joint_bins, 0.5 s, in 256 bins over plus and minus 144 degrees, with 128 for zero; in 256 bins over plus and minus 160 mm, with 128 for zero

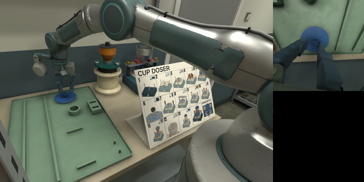R joints -22 73 42 1 56 39, 764 301 63, 12 6 -99, 29 95 10, 33. Torso joints 255. Base. Camera 4 380 483, 70 -50 -50, -54 -84 8

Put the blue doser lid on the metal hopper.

128 132 124 128 128 128 95 128 128 128 128
